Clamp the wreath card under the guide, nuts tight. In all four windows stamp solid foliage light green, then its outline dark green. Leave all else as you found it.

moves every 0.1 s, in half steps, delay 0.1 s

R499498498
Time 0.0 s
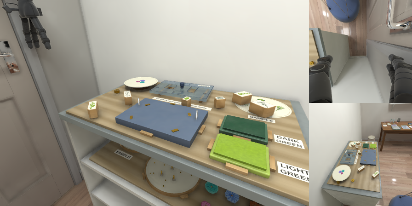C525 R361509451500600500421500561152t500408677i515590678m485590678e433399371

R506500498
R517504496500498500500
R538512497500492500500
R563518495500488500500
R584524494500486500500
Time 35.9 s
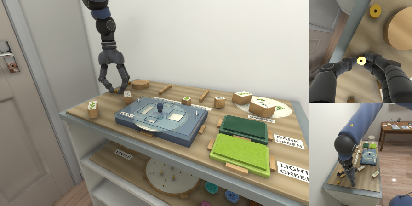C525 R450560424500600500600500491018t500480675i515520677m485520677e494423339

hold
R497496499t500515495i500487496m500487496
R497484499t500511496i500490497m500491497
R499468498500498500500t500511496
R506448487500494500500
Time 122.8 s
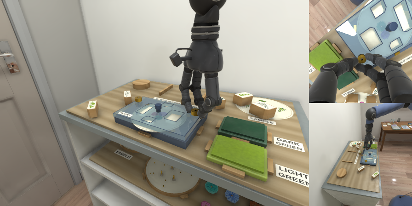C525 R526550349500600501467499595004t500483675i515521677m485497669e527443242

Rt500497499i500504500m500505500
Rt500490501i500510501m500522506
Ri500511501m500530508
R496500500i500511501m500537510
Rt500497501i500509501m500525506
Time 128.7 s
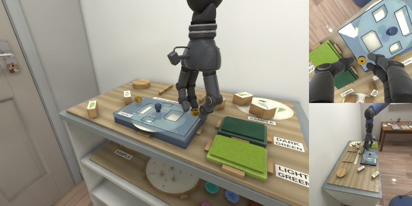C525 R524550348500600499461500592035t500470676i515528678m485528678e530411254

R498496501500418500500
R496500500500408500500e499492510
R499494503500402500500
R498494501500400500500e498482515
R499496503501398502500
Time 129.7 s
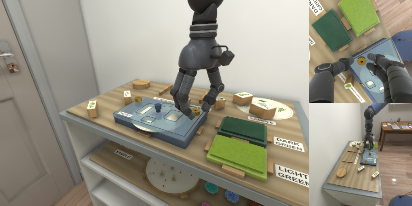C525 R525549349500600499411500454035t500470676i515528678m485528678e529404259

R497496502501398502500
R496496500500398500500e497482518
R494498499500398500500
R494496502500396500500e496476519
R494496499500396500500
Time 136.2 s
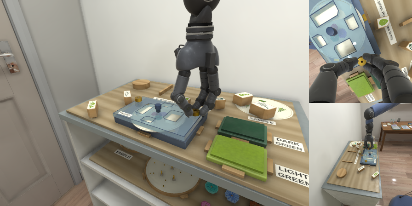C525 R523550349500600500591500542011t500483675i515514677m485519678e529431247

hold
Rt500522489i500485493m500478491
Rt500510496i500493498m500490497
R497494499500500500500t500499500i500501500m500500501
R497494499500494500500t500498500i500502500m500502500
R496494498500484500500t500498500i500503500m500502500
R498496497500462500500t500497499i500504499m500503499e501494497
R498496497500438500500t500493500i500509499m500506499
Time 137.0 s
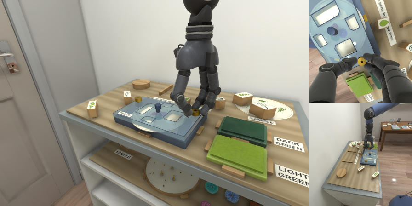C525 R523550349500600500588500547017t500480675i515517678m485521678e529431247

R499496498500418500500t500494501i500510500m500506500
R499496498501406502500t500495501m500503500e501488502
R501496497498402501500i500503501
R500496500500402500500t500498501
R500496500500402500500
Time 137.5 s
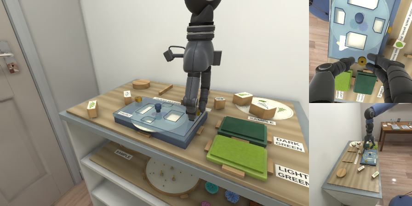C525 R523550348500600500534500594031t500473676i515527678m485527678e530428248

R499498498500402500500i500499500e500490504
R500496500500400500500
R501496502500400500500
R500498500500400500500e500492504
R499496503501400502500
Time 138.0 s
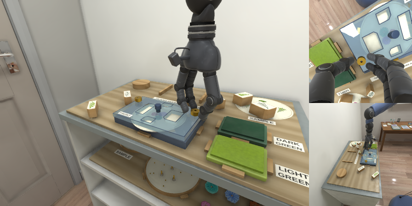C525 R524550348500600500448501585032t500472677i515527678m485527678e530425248

R498496501500400500500
R498496501500402500500e501488509
R498496504500402500500
R498496504500402500500
R497496502500400500500e501490509
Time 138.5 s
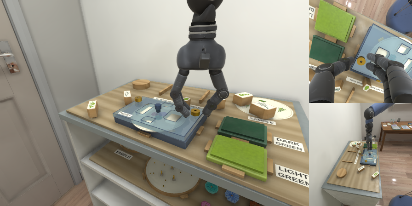C525 R524550349500600500401500513032t500472677i515527678m485527678e530422250

R498496501500400500500
R497496502500400500500e501488509
R496498500500402500500
R495496503501402502500e499486513
R496498500500400500500
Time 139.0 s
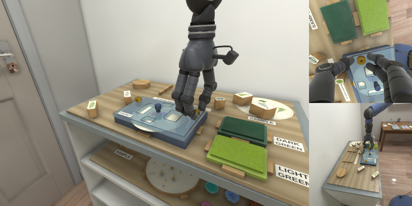C525 R524550350500600500429500430032t500472677i515527678m485527678e530419252

R496496500500400500500
R494496502500402500500e500490507
R494496502501402502500
R494496499500400500500e500484507
R495496496500400500500
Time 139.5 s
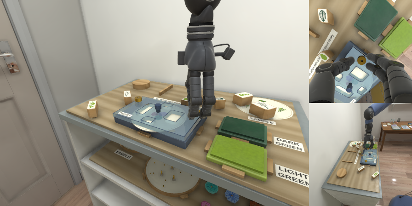C525 R524550350500600500510500401032t500472677i515527678m485527678e530415254

R494496499500400500500
R496498498500402500500e499486513
R496496498500402500500
R494496499501402502500
R494496499501408502500e500518493
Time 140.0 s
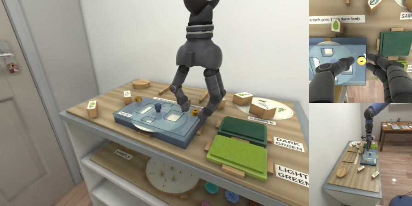C525 R523550350501600500584499446032t500472677i515527678m485527678e530410256

R498496497500422500500
R498498497500454500500
R497496499
hold
R497498499
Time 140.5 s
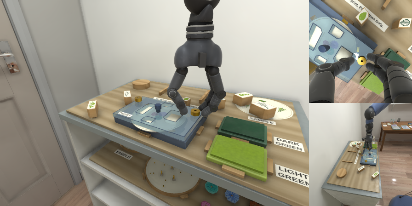C525 R523550349500600500600500498032t500472677i515527678m485527678e530411255

hold
hold
Rt500506500i500495500m500496500
R500498500t500512500i500489500m500489500
Rt500513500i500489500m500489500
Rt500506500i500494500m500490500
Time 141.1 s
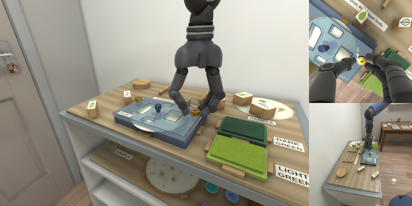C525 R523550349500600500600500497019t500479677i515520678m485521678e530411255

R497498499499502498500t500502499i500499500m500499500
R497498499499506498500t500512495i500492497m500492497
R497498499500526500500t500519491i500487494m500487494
R498498501500548500500t500523489i500484493m500484493
R498498501500572500500t500524488i500483493m500481492
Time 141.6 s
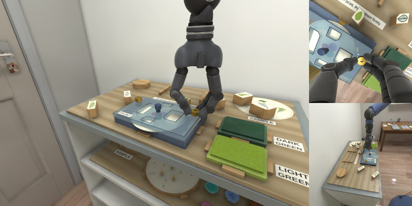C525 R523550349500600500599500485012t500482677i515516677m485518678e530412255

R498498501500590500500t500526487i500483493m500479491e501514497
R500498500500600500500t500527486m500476490
R498498497500604500500t500526487i500487494m500474489
R497498495500606500500i500495498m500470487
R498500494500606500500t500523488i500502502e499522491
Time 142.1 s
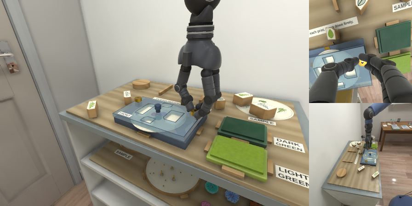C525 R524550351500600500556500417005t500485675i515503672m485522679e530415254

R500500496499604498500i500507504
R498500497499604498500t500521489i500511505
R497500495500606500500t500520490i500514506
R497500492500604500500t500517491i500515507m500471487e502516492
R499500491500602500500t500516493i500518509m500471488e500512493
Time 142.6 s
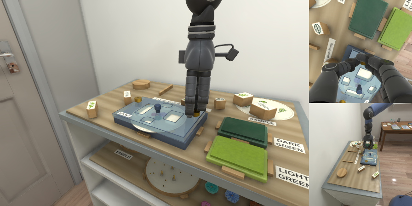C525 R524550351500600500467500406000t500489674i515497669m485523679e530420252

R497500492499602498500t500516493i500504503m500476492e501516497
R497502492499600498500m500480493e499518491
R497502492500600500500m500486495e500518493
R498504494500600500500t500511496i500502503m500497500e500518496
R495504496500596500500t500493503i500513508m500508505
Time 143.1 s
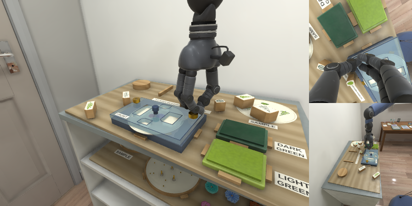C525 R525549349501600500405500468000t500492673i515499670m485505673e530422250

R493502497500562500500i500515509
Rt500495502i500517509
Ri500521510
R497496499500500500500i500525511
Ri500528512m500501500
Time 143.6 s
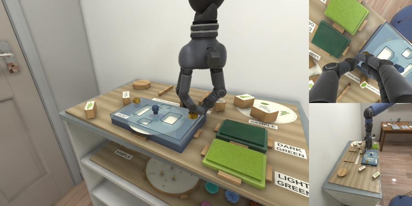C525 R526549349501600500400501503000t500486676i515498671m485512678e530424249

Ri500530511
Ri500531510
Ri500533510
Ri500531509
Ri500529508
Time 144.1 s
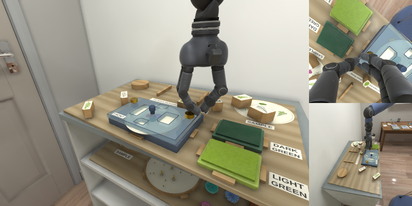C525 R526548349501600499400501504003t500486677i515510677m485513678e530424249

hold
Ri500524506
hold
R493504500t500491500i500531504m500509500
R490492499502504499500t500486500i500538502m500514500
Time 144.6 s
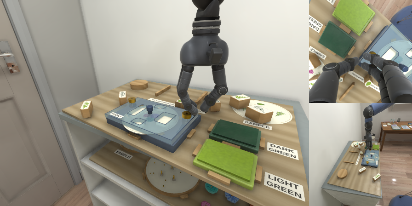C525 R526547349500600499400500504006t500485677i515516679m485513678e530424249

R487486499502520499500i500540501
R485486498501544497500i500535500
R485490498499566498500i500521499
R485496498500582500500i500511499e500508496
R486500497500592500500i500486499e499508491
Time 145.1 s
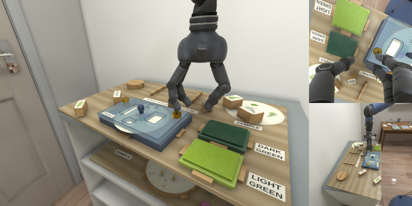C525 R525545349500600499408501539046t500472677i515554680m485527678e530425248

R488498496500594500500i500475499e499510491
R487498494500594500500i500476499e499512491
R487496494500594500500
R487496494500592500500i500493499
R488498496500592500500
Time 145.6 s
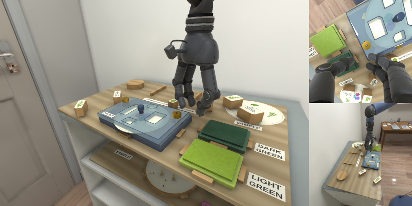C525 R522546348500600500468500595033t500472677i515529679m485527678e529427246

R488500496499594498500e499510498
R487496499499594498500e500504496
R486496497500592500500e500492500
R487498494500590500500e501488497
R491496496502584499500e500494500
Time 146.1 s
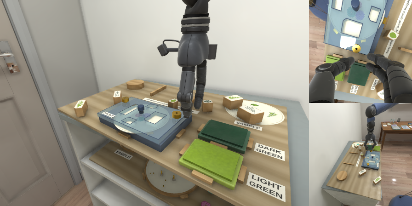C525 R519546347499600500549500587033t500472677i515527678m485527678e529428245

R490498495499574498500e500506496
R491498496500560500500e500506496
R492498498500548500500e500506496
R494498499500534500500
R494496499500522500500
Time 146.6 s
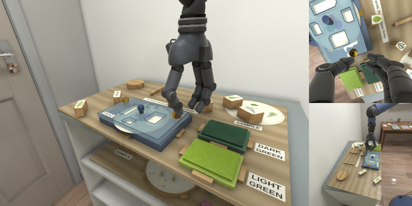C525 R518546346500600500588500547033t500472677i515527678m485527678e529427244

R494496499500512500500
hold
hold
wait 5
R491494501
R482492502
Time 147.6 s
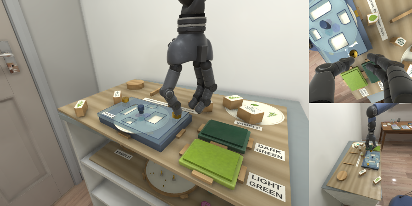C525 R517546346500600500592500540033t500472677i515527678m485527678e529428244

R469492503
R460496504
R466506503
R479516501
R492520498
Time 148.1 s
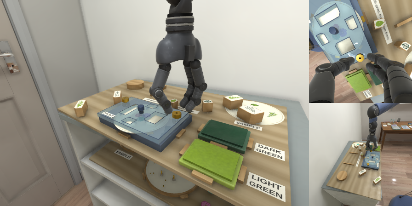C525 R511546347500600500592500540033t500472677i515527678m485527678e529429246

R496516498
R497508499
hold
hold
hold
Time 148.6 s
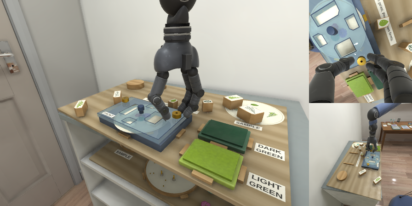C525 R510550347500600500592500540033t500472677i515527678m485527678e529431247

hold
Rt500509500i500492500m500492500
Rt500503499i500498499m500498499
Rt500513496i500490497m500490497
Rt500505500i500495500m500495500
Rt500502501i500497501m500498501
Rt500498501i500503501m500502501
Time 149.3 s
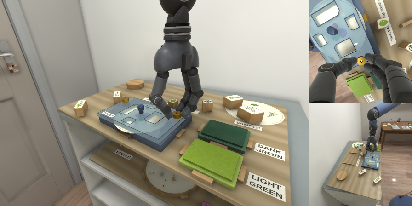C525 R510550347500600500592500540017t500480676i515519677m485520677e529430247

Rt500510495i500494497m500493497
Rt500522490i500485494m500484494
Rt500528486i500479491m500479491
Ri500482493m500479491
Rt500527486i500482493m500478491
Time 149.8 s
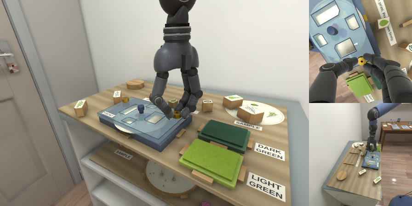C525 R510550347500600500592500540012t500483675i515516676m485518677e529431247

hold
R500496500
R506496501t500526487
R511496502
R519496504
R526496507t500526487i500484493m500479491
R531496508
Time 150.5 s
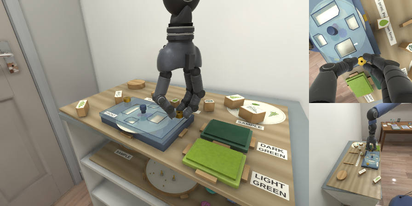C525 R512550347499600500591501540012t500482675i515515676m485518677e529431247

R531496508
R531496508t500525488i500485494m500480492e500494504
R530496507
R531496508
R528496506
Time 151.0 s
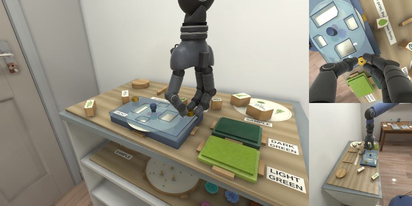C525 R520550349499600500591501540012t500482675i515515676m485518677e529429248

R523496507
R517496504
R509496504
R506496501
hold
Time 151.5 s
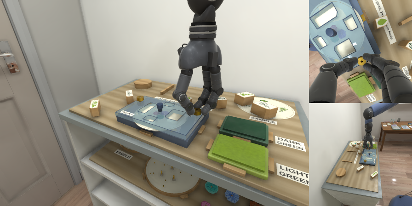C525 R525550350499600500591501541012t500482675i515515676m485518677e529429248

Rt500524489i500486495m500480492
hold
hold
R501498502i500487494m500481492
Rt500523489i500488495m500482493
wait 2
R500500500501496497500t500527486i500485493m500479491
R497500499501490497500t500528486
R497500499500490500500m500478491
R498500501500492500500i500484493
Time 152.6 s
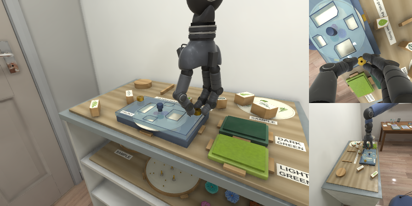C525 R525550350500600500590500544012t500482675i515515676m485518677e529430248

hold
R498500501
R498500501500500500500
hold
R498500501500498500500
R498500501500488500500
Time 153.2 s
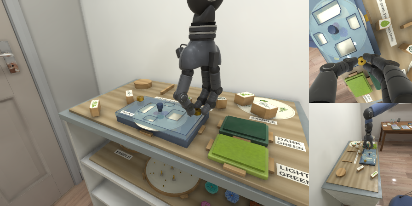C525 R525550350500600500588500548011t500482675i515515676m485518677e529430248

R500500500502476499500
R500500500502464499500
R497500499500456500500e500496504
R497500499500446500500
R498500501500436500500
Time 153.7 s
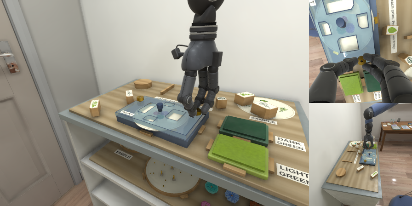C525 R525550350500600500571500570010t500483675i515516676m485515676e529429248

R497498499500426500500i500481492m500483492e500494504
R497498499500422500500
R497500499500422500500
R497500499500422500500e500492504
R497498499500420500500
